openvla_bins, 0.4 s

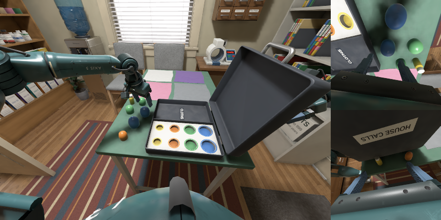R 400 5 433, -77 43 47, 11 -64 76, 110. L -109 -41 567, 13 60 79, -86 -33 39, 70. Base. Head 6 40. Camera 421, 0 -76 -65

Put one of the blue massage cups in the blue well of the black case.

128 128 128 128 128 128 255 127 135 134 128 128 128 162 128 128 128 128 128
